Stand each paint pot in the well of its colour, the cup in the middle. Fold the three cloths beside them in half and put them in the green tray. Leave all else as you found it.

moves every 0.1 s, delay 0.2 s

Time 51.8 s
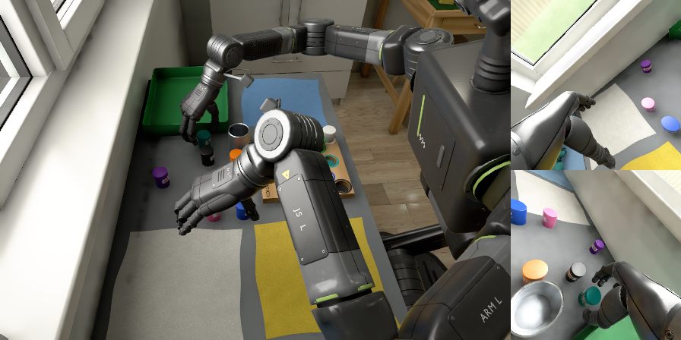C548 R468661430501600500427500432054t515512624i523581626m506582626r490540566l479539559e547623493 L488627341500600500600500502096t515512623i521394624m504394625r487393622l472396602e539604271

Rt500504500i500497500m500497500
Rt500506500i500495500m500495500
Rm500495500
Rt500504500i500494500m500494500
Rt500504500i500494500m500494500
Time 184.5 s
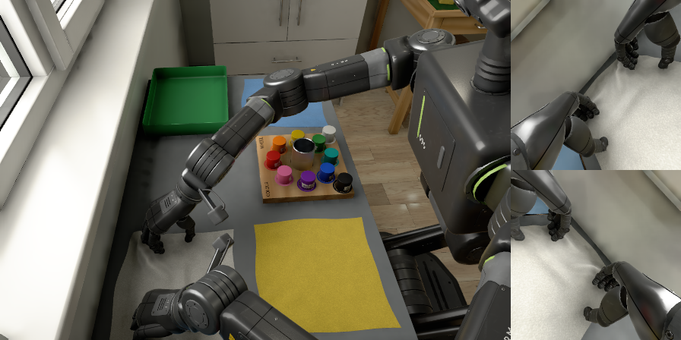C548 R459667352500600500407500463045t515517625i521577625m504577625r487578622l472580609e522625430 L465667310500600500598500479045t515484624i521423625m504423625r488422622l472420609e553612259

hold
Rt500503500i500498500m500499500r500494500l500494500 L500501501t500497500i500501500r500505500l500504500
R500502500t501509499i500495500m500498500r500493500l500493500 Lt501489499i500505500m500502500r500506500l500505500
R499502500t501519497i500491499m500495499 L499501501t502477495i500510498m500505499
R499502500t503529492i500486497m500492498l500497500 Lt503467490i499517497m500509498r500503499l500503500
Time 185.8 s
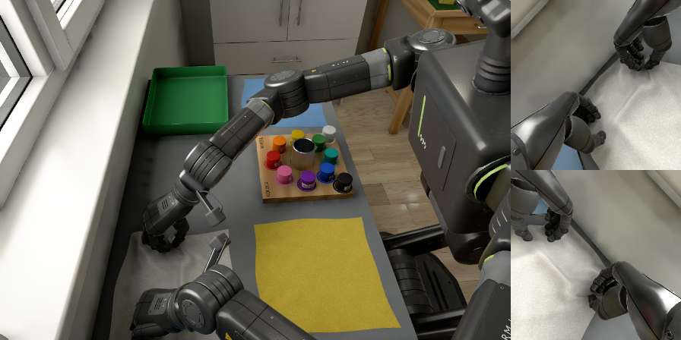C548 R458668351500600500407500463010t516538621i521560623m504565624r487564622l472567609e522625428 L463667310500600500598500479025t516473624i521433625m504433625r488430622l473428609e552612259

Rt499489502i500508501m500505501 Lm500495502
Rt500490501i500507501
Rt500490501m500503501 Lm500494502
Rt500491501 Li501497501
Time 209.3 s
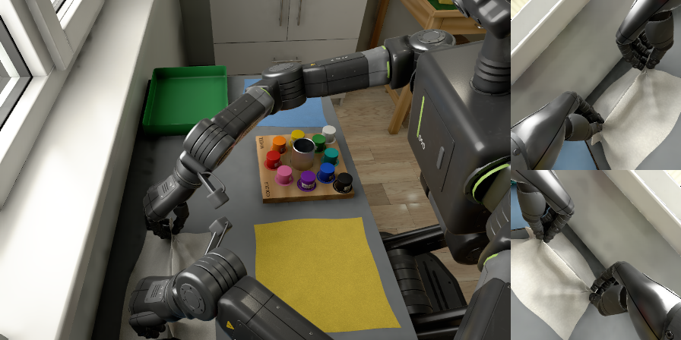C548 R461656352501600500407501462000t515543622i520558625m504556625r487553622l473554609e521621430 L465656311500600500598500479000t513456625i523447626m501450626r487453622l472451609e552608258

L501499499
hold
hold
hold
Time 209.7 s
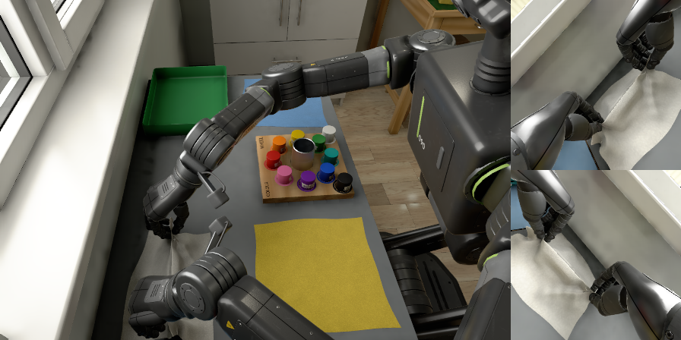C548 R461656352501600500407501462000t515543622i520558625m504556625r487553622l473554609e521621430 L465656310500600500598500479000t514455624i523446627m501449626r487453622l472451609e552608258

R500499502
hold
hold
hold
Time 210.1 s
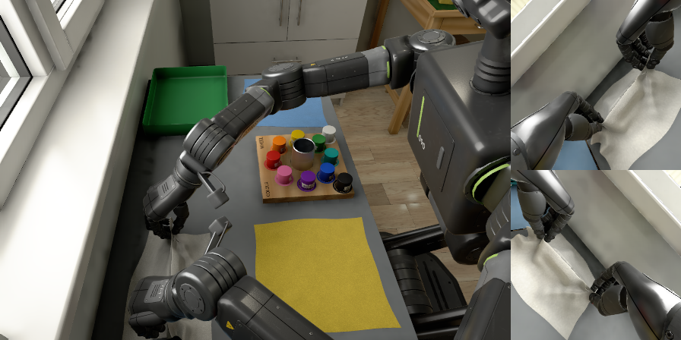C548 R461656352501600500407501462000t516543622i520558625m504556625r487553622l473554609e521621430 L465656310500600500598500479000t514455624i522446627m501449626r487453622l472451609e552608258

hold
hold
hold
hold
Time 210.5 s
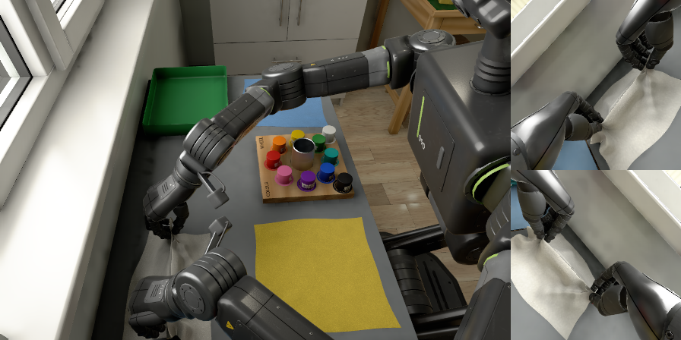C548 R461656352501600500407501462000t516543622i520558625m504556625r487553622l473554609e521621430 L465656310500600500598500479000t514455624i522446627m501449626r487453622l472451609e552608258

hold
hold
hold
hold
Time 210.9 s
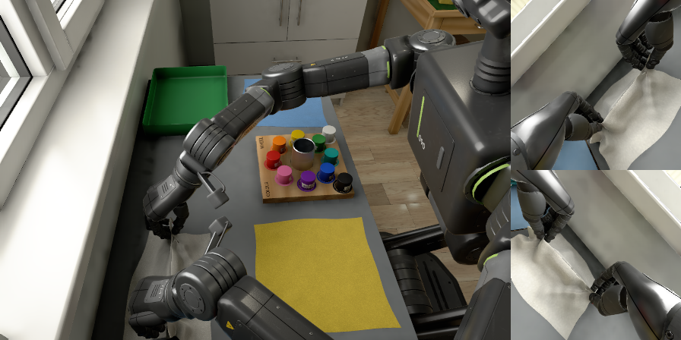C548 R461656352501600500407501462000t516543622i520558625m504556625r487553622l473554609e521621430 L465656310500600500598500479000t514455624i522446627m501449626r487453622l472451609e552608258

hold
hold
hold
hold
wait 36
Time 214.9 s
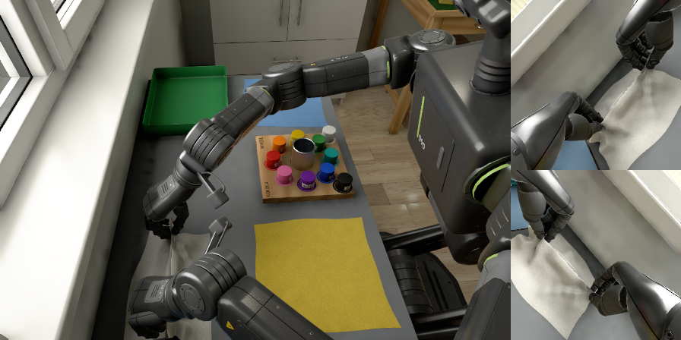C548 R461656352501600500407501462000t516543622i520558625m504556625r487553622l473554609e521621430 L465656310500600500598500479000t514455624i523446627m501449626r487453622l472451609e552608258

hold
hold
hold
hold
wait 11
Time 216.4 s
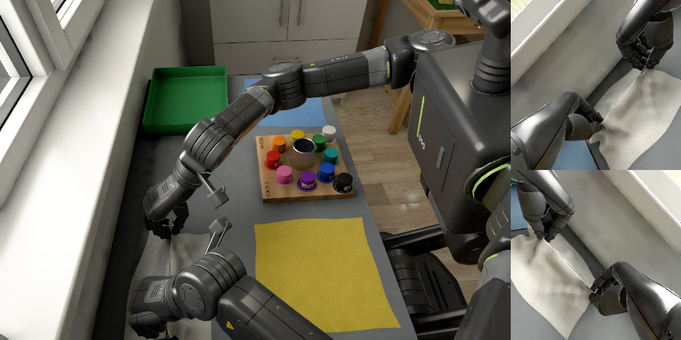C548 R461656352501600500407501462000t516543622i520558625m504556625r487553622l473554609e521621430 L465656310500600500598500479000t514455624i523446627m501449626r487453622l472451609e552608258

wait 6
R500493502 L501492500
R500486502 L501486500
R501479503 L501479500
R502476503 L501476500e500489500
R502473503 L502472500
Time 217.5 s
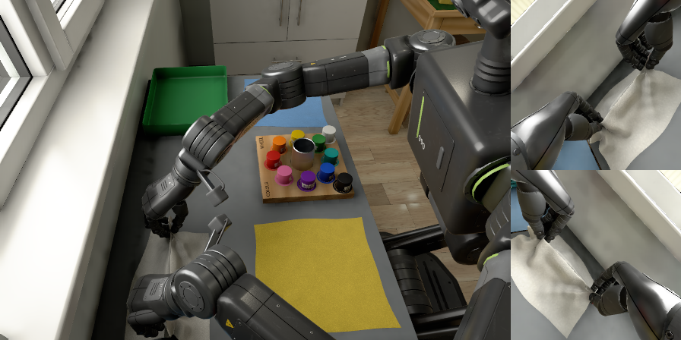C548 R461653352501600500407501462000t516543622i520558625m504556625r487553622l473554609e521619430 L465654310500600500598500479000t514455624i522446627m501449626r487453622l472451609e552607258

R501501501 L501500501
hold
hold
hold
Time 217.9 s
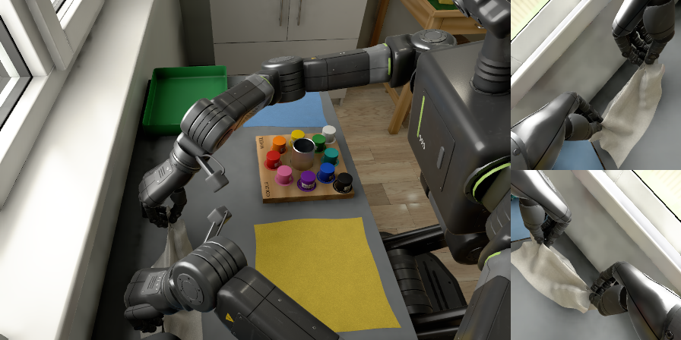C548 R461649352501600500407502463000t516543622i520558625m504556625r487553622l473554609e520618429 L465650311500600500598500479000t514455624i522446627m501449626r487453622l472451609e552606259

hold
hold
L501498500
hold
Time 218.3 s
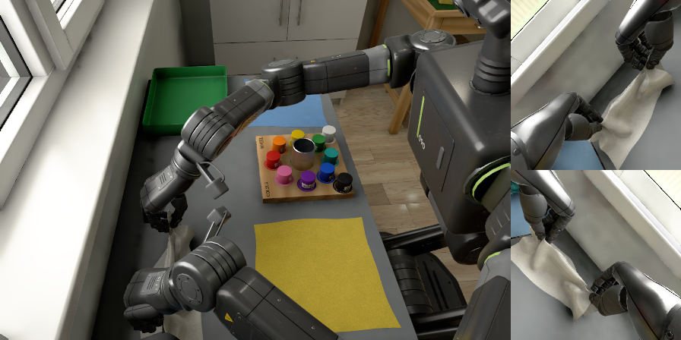C548 R461649352501600500407501463000t516543622i520558625m504556625r487553622l473554609e520617429 L465650311500600500598500479000t514455624i522446627m501449626r487453622l472451609e552606259

hold
hold
hold
hold
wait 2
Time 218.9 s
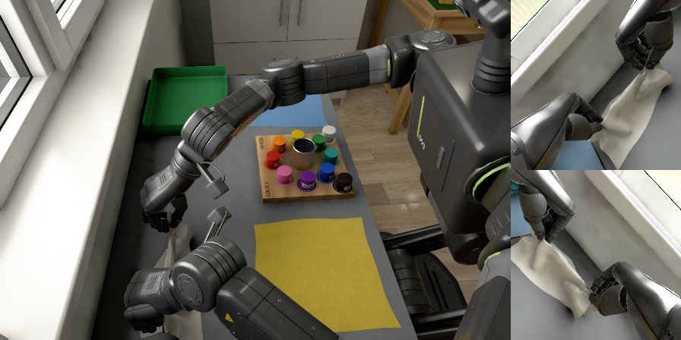C548 R461649352501600500407501463000t516543622i520558625m504556625r487553622l473554609e520617429 L465650310500600500598500479000t514455624i522446627m501449626r487453622l472451609e552606258

hold
hold
hold
hold
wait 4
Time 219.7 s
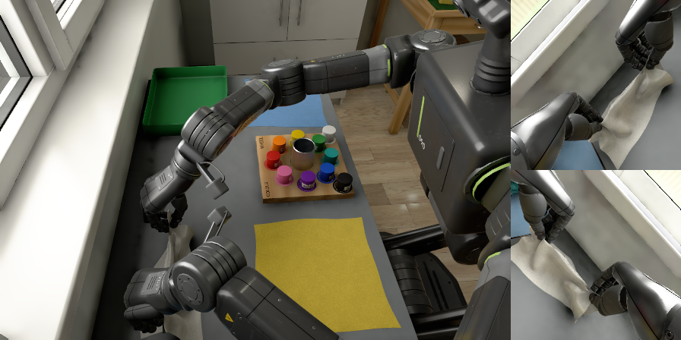C548 R461649352501600500407501463000t516543622i520558625m504556625r487553622l473554609e520617429 L465650310500600500598500479000t514455624i522446627m501449626r487453622l472451609e552606258

hold
hold
hold
hold
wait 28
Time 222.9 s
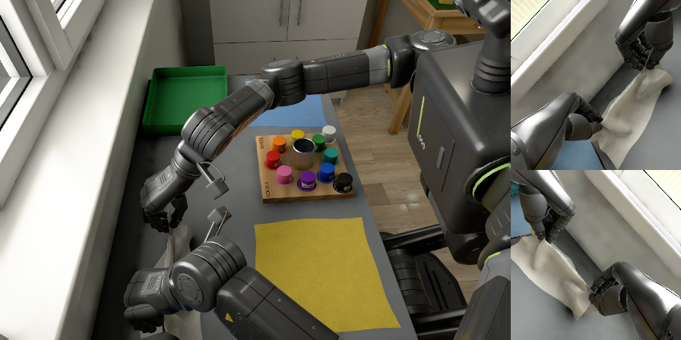C548 R461649352501600500407501462000t516543622i520558625m504556625r487553622l473554609e520617429 L465650311500600500598500479000t514455624i522446627m501450626r487453622l472451609e552606258

hold
hold
hold
hold
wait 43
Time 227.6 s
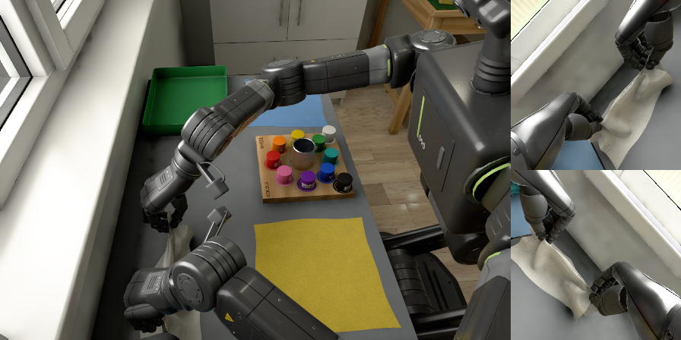C548 R461649351501600500407501462000t516543622i520558625m504556625r487553622l473554609e520617429 L465650311500600500598500479000t514455624i523446627m501450626r487453622l472451609e552606259

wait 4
R501493501500499501500 L501492501500502501500
R503487500500498502500 L501485503500504501500
R504480500500498501500 L502478503500504500500
R506477501 L504475503500502500500
R508473502 L508473503
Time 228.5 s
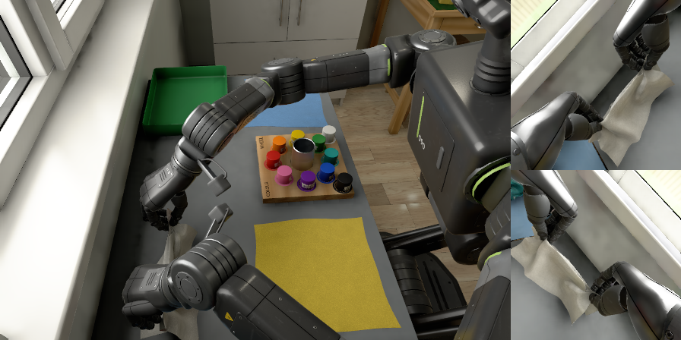C548 R462646351500600500408500461000t516543622i520558625m504556625r487553622l473554609e520617429 L465646311500600500597500476000t514455624i522446627m501450626r487453622l472451609e552605258

R512473504 L512472504
R514473505 L514472505
R516474505e499487506 L515474505
R516477504 L515477505
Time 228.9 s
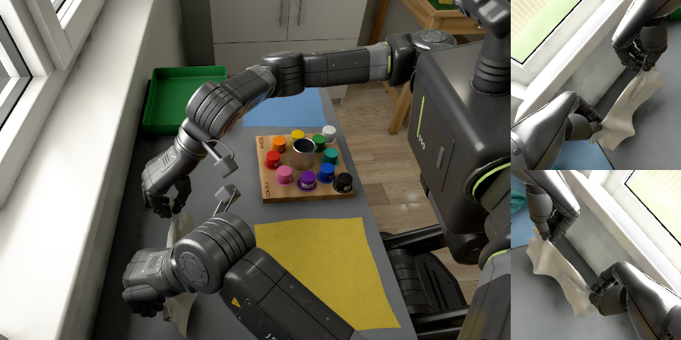C548 R466635352500600500408500461000t516543622i519558625m504556625r487553622l473554609e520611431 L469634312499600500597501475000t514455624i522446627m501450626r487453622l472451609e553601258

R515478504 L515478504
R512482504 L513482504
R509485504 L510485504
R506491503 L506491502
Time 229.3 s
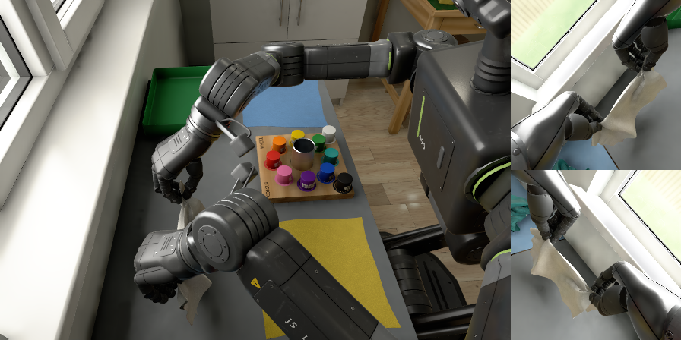C548 R471627353500600500408500460000t516543622i519558625m504556625r487553622l473554609e519608433 L474627314499600500597501475000t514455624i522446627m501450626r487453622l472451609e555598257

Le502496499
hold
hold
hold
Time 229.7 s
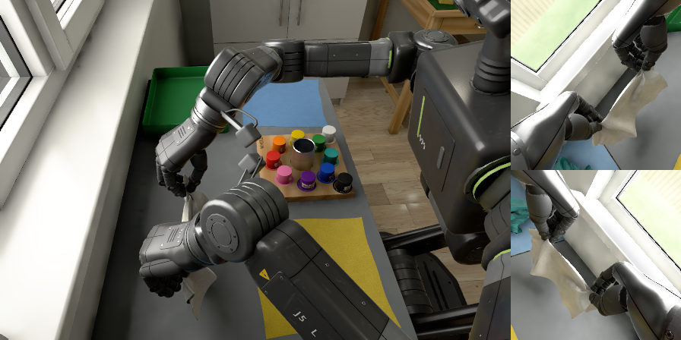C548 R473624354500600500408500460000t516543622i519558625m504556625r487553622l473554609e519606433 L476624314499600500597501475000t514455624i522446627m501450626r487453622l472451609e556596256

hold
hold
hold
hold
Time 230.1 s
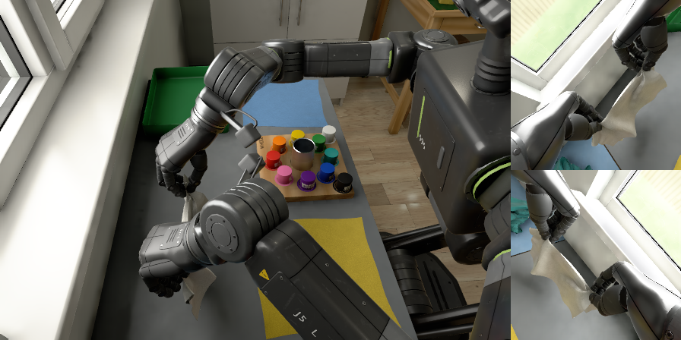C548 R473624354500600500408500460000t516543622i519558625m504556625r487553622l473554609e519606433 L476624314500600500597500475000t514455624i522446627m501450626r487453622l472451609e556596256

hold
hold
hold
hold
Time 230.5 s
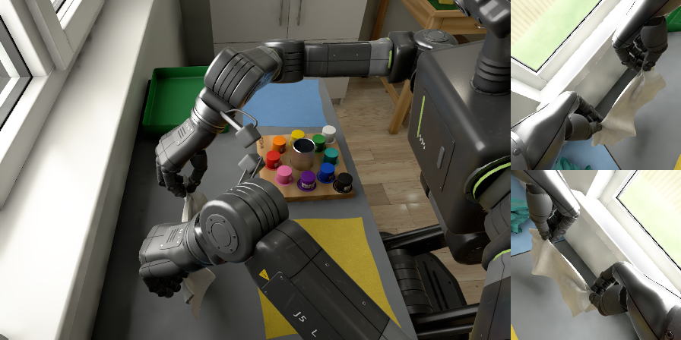C548 R473624354500600500408500460000t516543622i519558625m504556625r487553622l473554609e519606433 L476624314500600500597500475000t514455624i522446627m501450626r487453622l472451609e556596256

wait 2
B500494500
B500481500
L501498504 B500466500
B500454500
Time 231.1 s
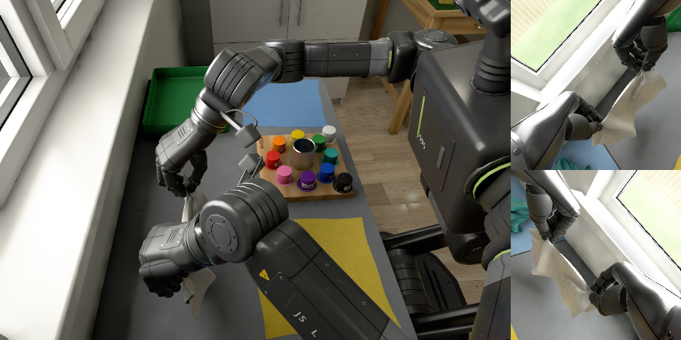C548 R473624355500600501408501460000t516543622i519558625m504556625r487553622l473554609e519606437 L476624315500600501597500475000t514455624i522446627m501450626r487453622l472451609e556596260

B500445500
B500441500
B500443500
B500452500
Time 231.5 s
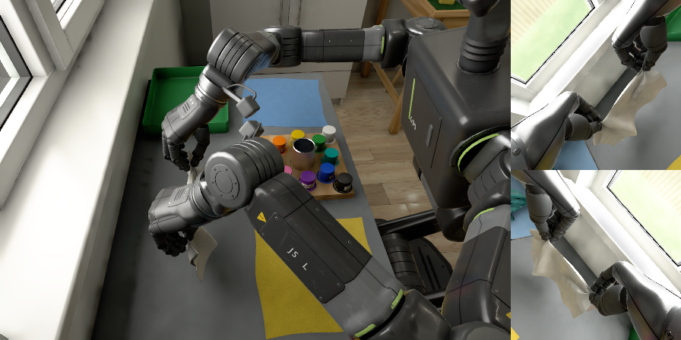C548 R472624377500600500408500460000t516543622i519558625m504556625r487553622l473554609e519606459 L475624337500600500597500475000t514454624i522446627m501450626r487453622l472451609e555596282

B500463500
B500478500
B500491500
hold
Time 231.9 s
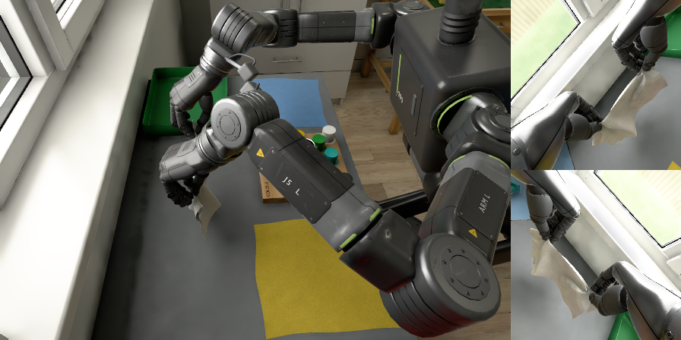C548 R472624396500600500408500460000t516543622i519558625m504556625r487553622l473554609e519606475 L475624356500600500597500475000t514455624i522446627m501450626r487453622l472451609e555596298

hold
hold
hold
R501498503 L501498503
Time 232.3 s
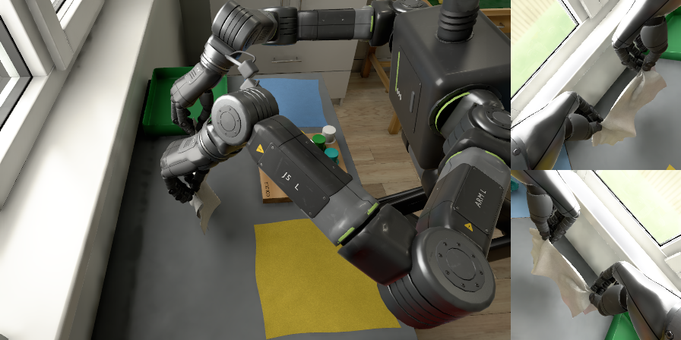C548 R472624395500600500408500460000t516543622i519558625m504556625r487553622l473554609e519606475 L475624355500600500597500475000t514455624i522446627m501450626r487453622l472451609e555596298

hold
hold
hold
hold
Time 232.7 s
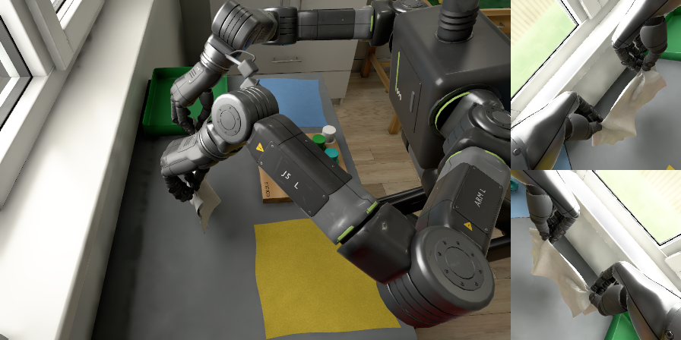C548 R472624396500600500408500460000t516543622i519558625m504556625r487553622l473554609e519606475 L475624356500600500597500475000t514455624i522446627m501450626r487453622l472451609e555596298

hold
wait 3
R501499509 L501498509
R501499518 L501498517
R500499525 L500498525
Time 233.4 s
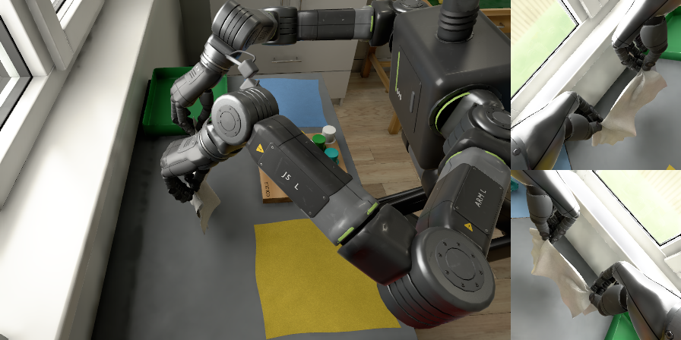C548 R472624397500600500408500460000t516543622i519558625m504556625r487553622l473554609e519606476 L475624357500600500597500475000t514455624i522446627m501450626r487453622l472451609e554596299

R500499527 L500498527
R500498529 L500498529
R500498532 L500498531
R500498535 L500498534
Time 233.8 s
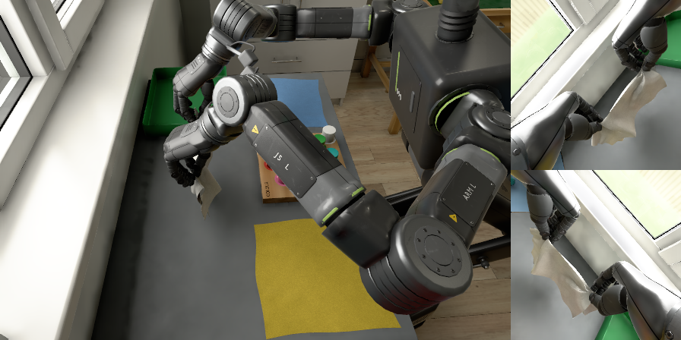C548 R472624407500600500408500460000t516543622i519558625m504556625r487553622l473554609e519608485 L475624368500600500597500475000t514455624i522446627m501450626r487453622l472451609e549595303

R500499538 L500499538e480492522
R499498540 L499499540
R499498542 L500498541
R500499543e511503534 L500498543
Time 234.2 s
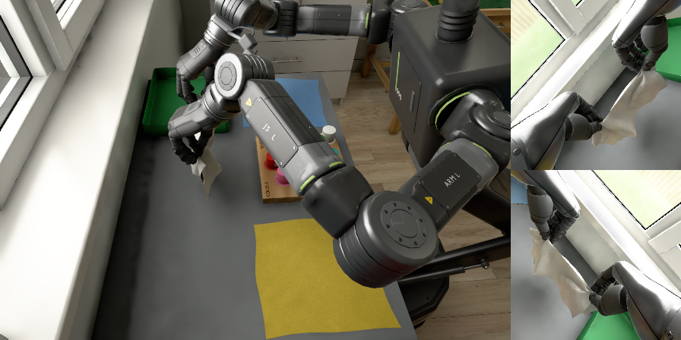C548 R471624423500600500408500460000t516543622i519558625m504556625r487553622l473554609e522610498 L474624383500600500597500475000t514455624i522446627m501450626r487453622l472451609e541593312

R500498545e513502535 L500498545
R499498546e515503534 L499498547
R499498547 L500498547
R499498547 L500498547
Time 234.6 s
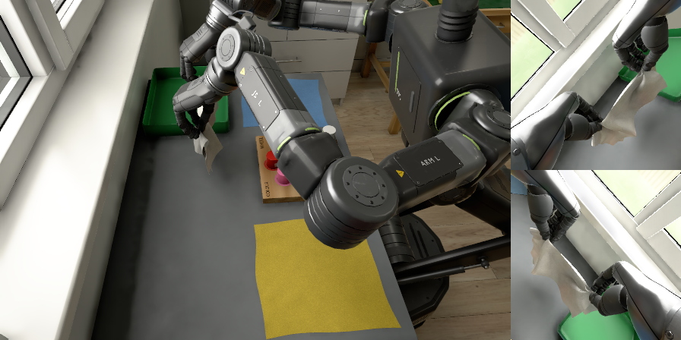C548 R471624439500600500408500460000t516543622i519558625m504556625r487553622l473554609e525611508 L474623399500600500597500475000t514455624i522446627m501450626r487453622l472451609e534591321

R499498548 L500498547e484494541
R499498547 L499498547e487493541
R500499546 L499498546
R499499545 L499499545
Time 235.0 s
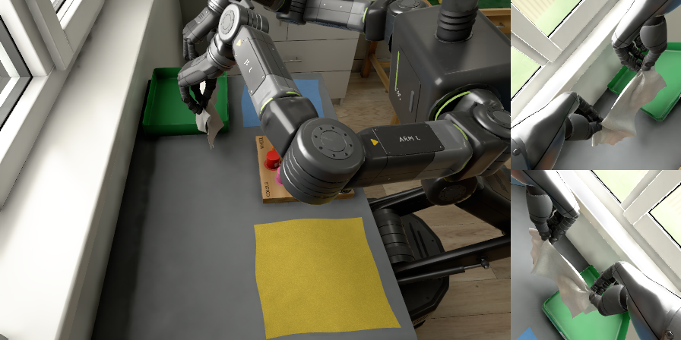C548 R470623459500600500408500460000t516543622i519558625m504556625r487553622l473554609e533613522 L473623419500600500597500475000t514455624i522446627m501450626r487453622l472451609e526589337

R498499545 L499500544
R498500543500500500500 L498501542
R498501541 L498501541
R498500539 L498501538e500498541
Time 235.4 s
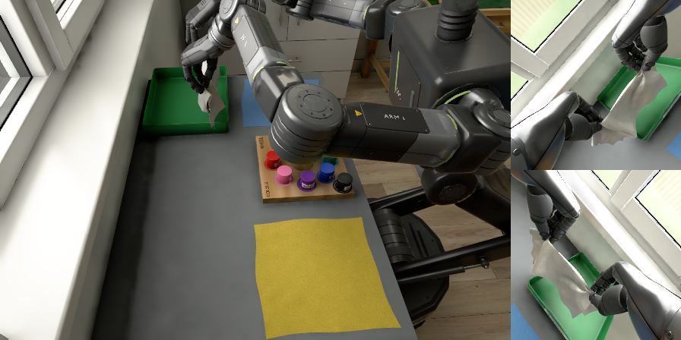C548 R469624480500600500408500460000t516543622i519558625m504556625r487553622l473554609e543614534 L472623440500600500597500475000t514455624i522446627m501450626r487453622l472451609e522588360

R498501536 L498501536e503496538
R499506531 L499505531e502502536
R499512525 L499512525e502508528
R499518515 L500519514500500500500
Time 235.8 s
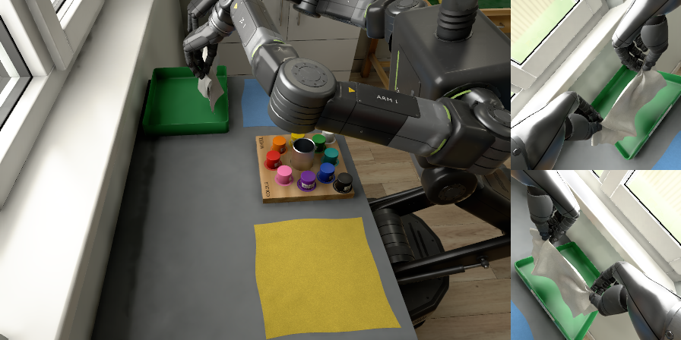C548 R468625494500600500408500460000t516543622i519558625m504556625r487553622l473554609e548614538 L471624454500600500597500475000t514455624i522446627m501450626r487453622l472451609e522587372

R500521505 L500522504
R501522499 L501522499
R501518498 L501519498
R501510499 L501510499
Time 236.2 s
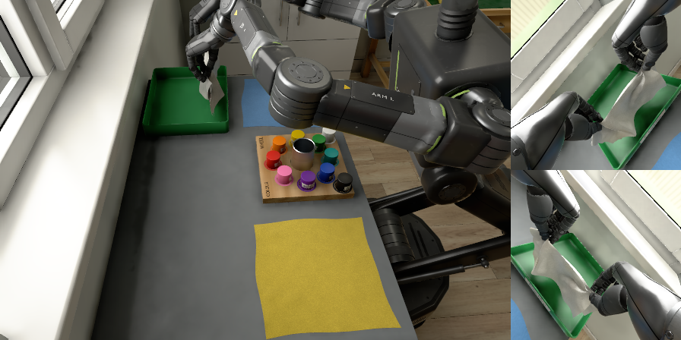C548 R467634500500600500408500460000t516543622i519558625m504556625r487553622l473554609e552618541 L470634460500600499597500475000t514455624i522446627m501450626r487453622l472451609e522592379

hold
hold
hold
hold
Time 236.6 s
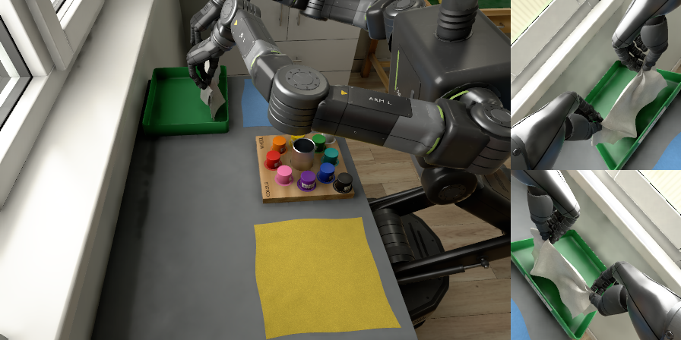C548 R467637500500600500408500460000t516543622i519558625m504556625r487553622l473554609e553619542 L470637460500600499597500475000t514455624i522446627m501450626r487453622l472451609e522594379

hold
R501498497 L501498498
L502498497
hold
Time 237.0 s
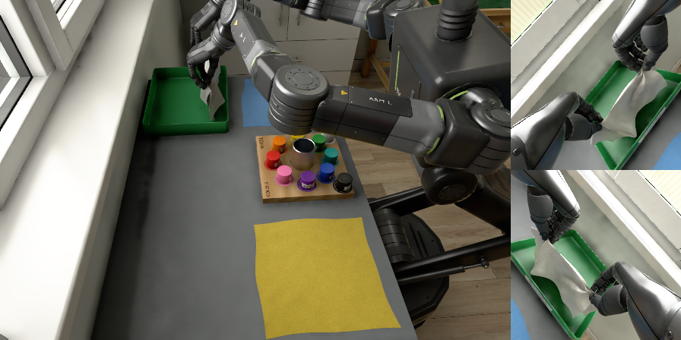C548 R467637500500600500408500460000t516543622i519558625m504556625r487553622l473554609e553619542 L470637460500600499597500475000t514455624i522446627m501450626r487453622l472451609e522594379

hold
hold
hold
hold
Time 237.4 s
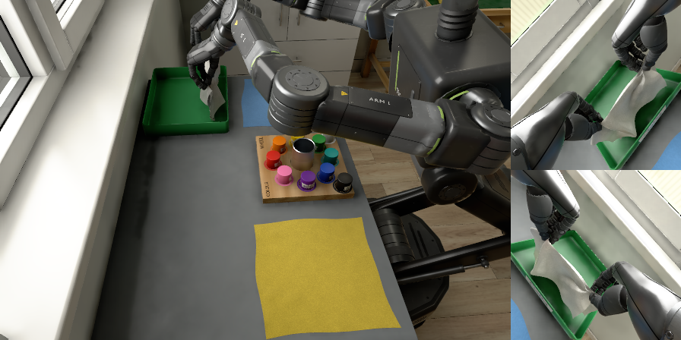C548 R467637499500600500408500460000t516543622i519558625m504556625r487553622l473554609e553619542 L471637459500600499597500475000t514455624i522446627m501450626r487453622l472451609e522594378

R499502499 L499502499
R497505499 L497506499
R495509499 L495509499
R494510498e499502499 L494510498
R493511498 L493511498
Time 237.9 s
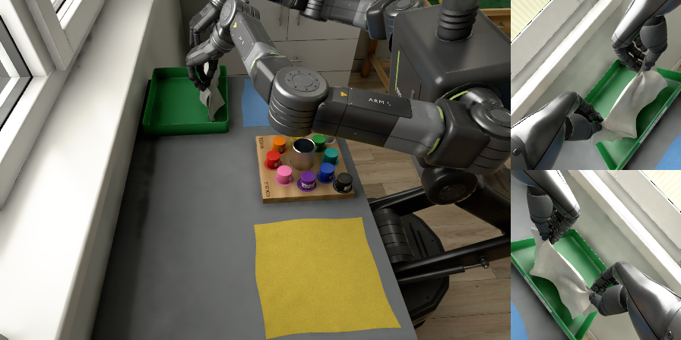C548 R466639499500600500408500460000t516543622i519558625m504556625r487553622l473554609e553620541 L469639459500600499597500475000t514455624i522446627m501450626r487453622l472451609e522595379

R492510499 L492511498
R490511498 L490511498
R489513498500500501500 L489513498
R488514498 L488514498
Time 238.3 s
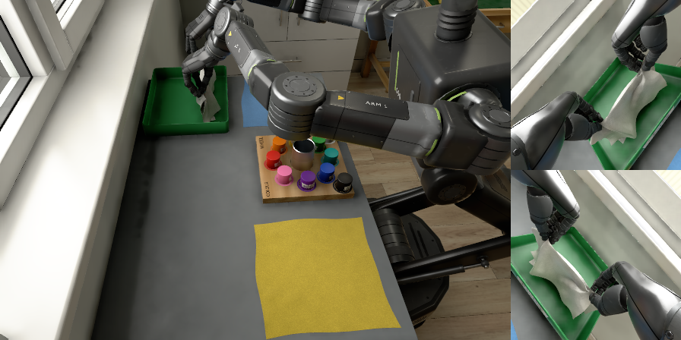C548 R462644499500600500408500460000t516543622i519558625m504556625r487553622l473554609e551621539 L465644459500600499597500475000t514455624i522446627m501450626r487453622l472451609e522598380

R487514499 L487513497
R486513498 L487513498
R486513498 L487514498
R487513498 L487514498
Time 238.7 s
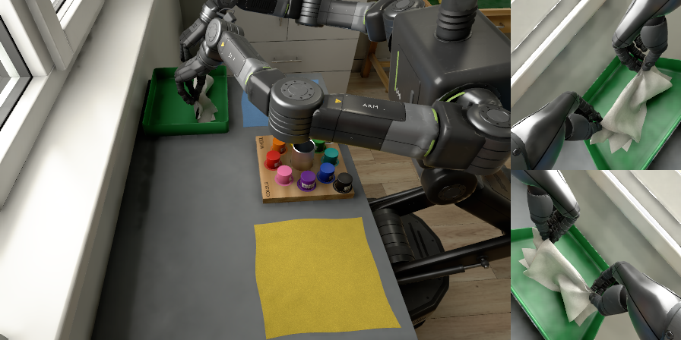C548 R456651498500600499408500460000t516543622i519558625m504556625r487553622l473554609e548623536 L459651459500600499597499475000t514455624i522446627m501450626r487453622l472451609e522602382

R487513498 L487514497
R487513498 L487513497
R487512498 L487512498
R488511498 L488511498
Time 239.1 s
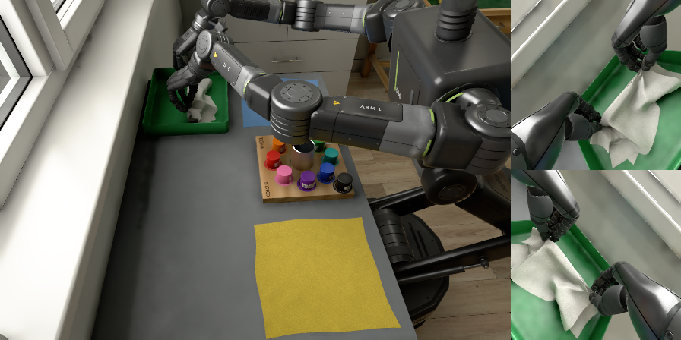C548 R450657498500600499408500460000t516543622i519558625m504556625r487553622l473554609e544625532 L453657458500600499597499475000t514455624i522446627m501450626r487453622l472451609e523606386

R489510499 L490510498
R491508499 L491509498
R492508499 L492508498
R493506499 L493506498
